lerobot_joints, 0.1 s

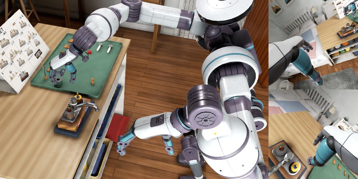R joints 127 9 -84 80 61 -79 62, 845 197 1028, 0 0 -100, 98 19 0, 36, tips 21 19 153, 21 97 155, 9 54 93. L joints 15 78 72 104 87 -108 3, 451 679 1228, 1 0 -100, -100 0 -1, 119, tips 21 14 152, 30 -130 154, 6 -130 154. Torso joints 351. Camera 505 1172 1927, 0 -73 -68, -100 -6 6
{"right_j1.pos": 127.3, "right_j2.pos": 9.0, "right_j3.pos": -84.4, "right_j4.pos": 80.3, "right_j5.pos": 61.0, "right_j6.pos": -78.7, "right_j7.pos": 62.1, "right_grip.pos": 30, "right_thumb_x.pos": 21.2, "right_thumb_y.pos": 19.0, "right_thumb_z.pos": 152.9, "right_index_x.pos": 21.1, "right_index_y.pos": 96.8, "right_index_z.pos": 154.9, "right_middle_x.pos": 9.0, "right_middle_y.pos": 54.1, "right_middle_z.pos": 93.0, "left_j1.pos": 15.2, "left_j2.pos": 78.0, "left_j3.pos": 72.0, "left_j4.pos": 104.1, "left_j5.pos": 87.4, "left_j6.pos": -107.6, "left_j7.pos": 3.1, "left_grip.pos": 100, "left_thumb_x.pos": 21.4, "left_thumb_y.pos": 13.5, "left_thumb_z.pos": 151.9, "left_index_x.pos": 29.9, "left_index_y.pos": -129.6, "left_index_z.pos": 153.6, "left_middle_x.pos": 5.8, "left_middle_y.pos": -130.1, "left_middle_z.pos": 154.5, "t1.pos": 350.8}

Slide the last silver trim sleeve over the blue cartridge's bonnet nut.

{"right_j1.pos": 126.1, "right_j2.pos": 13.2, "right_j3.pos": -83.7, "right_j4.pos": 80.9, "right_j5.pos": 61.1, "right_j6.pos": -77.3, "right_j7.pos": 58.6, "right_grip.pos": 31, "right_thumb_x.pos": 21.2, "right_thumb_y.pos": 18.4, "right_thumb_z.pos": 152.9, "right_index_x.pos": 21.2, "right_index_y.pos": 97.4, "right_index_z.pos": 154.9, "right_middle_x.pos": 9.0, "right_middle_y.pos": 54.2, "right_middle_z.pos": 93.1, "left_j1.pos": 15.1, "left_j2.pos": 78.0, "left_j3.pos": 71.9, "left_j4.pos": 104.2, "left_j5.pos": 87.3, "left_j6.pos": -107.5, "left_j7.pos": 3.1, "left_grip.pos": 100, "left_thumb_x.pos": 21.4, "left_thumb_y.pos": 13.5, "left_thumb_z.pos": 151.9, "left_index_x.pos": 29.9, "left_index_y.pos": -129.6, "left_index_z.pos": 153.6, "left_middle_x.pos": 5.8, "left_middle_y.pos": -130.1, "left_middle_z.pos": 154.5, "t1.pos": 352.5}
